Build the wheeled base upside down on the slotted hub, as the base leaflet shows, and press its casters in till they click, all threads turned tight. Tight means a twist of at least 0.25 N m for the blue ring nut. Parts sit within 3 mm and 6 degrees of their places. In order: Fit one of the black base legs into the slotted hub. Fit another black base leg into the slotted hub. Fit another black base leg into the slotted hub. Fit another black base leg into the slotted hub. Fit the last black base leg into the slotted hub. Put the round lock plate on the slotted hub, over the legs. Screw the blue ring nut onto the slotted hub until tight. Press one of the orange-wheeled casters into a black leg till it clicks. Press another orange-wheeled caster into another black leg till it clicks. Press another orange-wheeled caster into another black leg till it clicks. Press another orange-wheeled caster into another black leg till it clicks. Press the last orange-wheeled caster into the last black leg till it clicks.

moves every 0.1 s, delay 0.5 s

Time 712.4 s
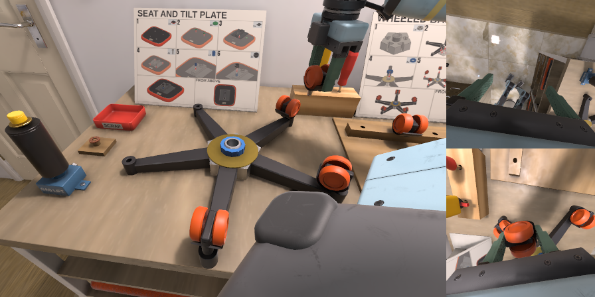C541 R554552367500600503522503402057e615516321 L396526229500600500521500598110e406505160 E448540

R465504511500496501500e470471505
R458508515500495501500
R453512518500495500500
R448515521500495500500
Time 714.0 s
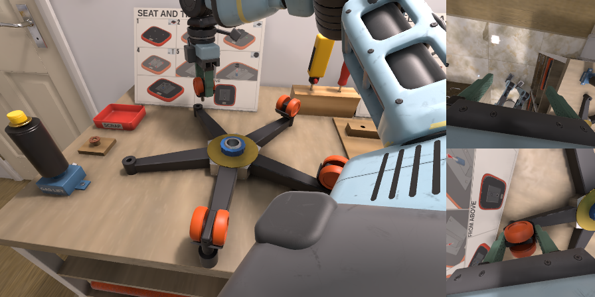C541 R491569393500600500543500410057e548508342 L396526229500600500521500598110e406505160 E448540

hold
R500500500
R498502499
R497504499
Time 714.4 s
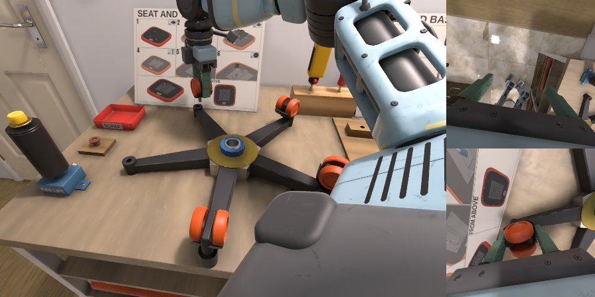C541 R491570394500600500543500410057e547509342 L396526229500600500521500598110e406505160 E448540

R496504499
R496504499
R497504499
R498504499
R499504500
R500504500
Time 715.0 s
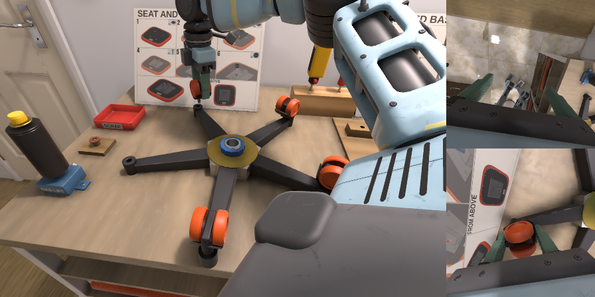C541 R490571394500600500543500410057e547509343 L396526229500600500521500598110e406505160 E448540

R500505500
R500505500
R500505500
R501506500
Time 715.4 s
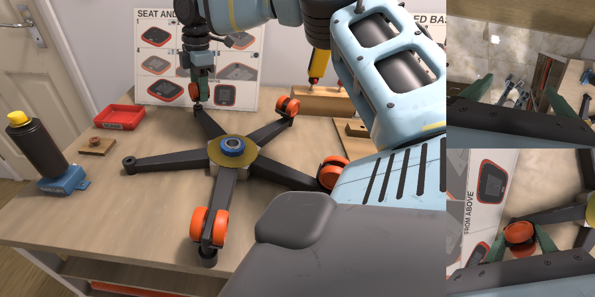C541 R489573393500600500544500410057e546510343 L396526229500600500521500598110e406505160 E448540

R501506500
R500506500
R500505500
R500505500
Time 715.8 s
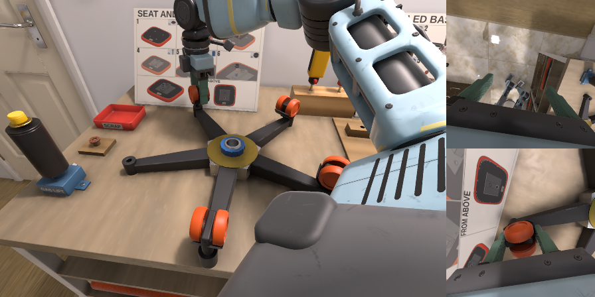C541 R489575393500600500544500410057e546511343 L396526229500600500521500598110e406505160 E448540

R500505500
R500506500
R500509500
R501511500499500499500
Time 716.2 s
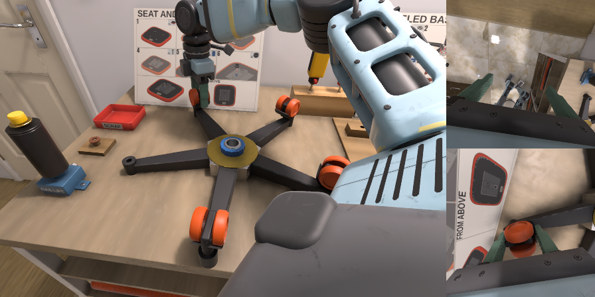C541 R489578393500600500544500410057e546512343 L396526229500600500521500598110e406505160 E448540

R501513500
R501516500
R501518500
R501521500
